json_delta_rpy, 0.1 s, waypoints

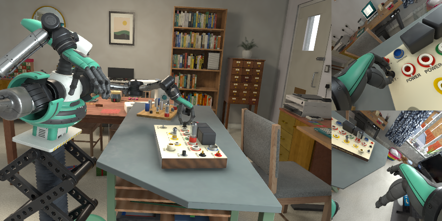R 341 -327 289, 1 0 -100, 100 0 1, 96, tips 15 -12 123, 21 106 124, 4 106 125, -13 107 122, -28 104 102. L 619 184 76, -1 -2 -100, -96 -28 1, 21, tips 15 -29 124, 23 -65 125, 7 -64 125, -10 -41 61, -21 -39 56. Base. Camera 684 -1038 433, -13 96 -24, 99 15 5

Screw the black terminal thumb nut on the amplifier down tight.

{"right": {"position": {"x": 0.3, "y": -0.5, "z": 0.0}, "rotation": {"roll": 0.2, "pitch": 0.5, "yaw": 0.0}}, "left": {"position": {"x": 0.0, "y": -2.3, "z": -1.7}, "rotation": {"roll": 1.0, "pitch": 0.5, "yaw": 51.6}, "grip": 0.21, "thumb": {"thumb_x": -0.2, "thumb_y": 0.2, "thumb_z": -0.1}, "index": {"index_x": 0.0, "index_y": -0.1, "index_z": 0.0}, "middle": {"middle_x": 0.0, "middle_y": -0.8, "middle_z": -0.2}, "ring": {"ring_x": 0.1, "ring_y": 0.4, "ring_z": 2.7}, "little": {"little_x": 0.1, "little_y": 0.2, "little_z": 2.6}}, "base": {"forward": 0.0, "left": 0.1, "turn_left": 0.0}}
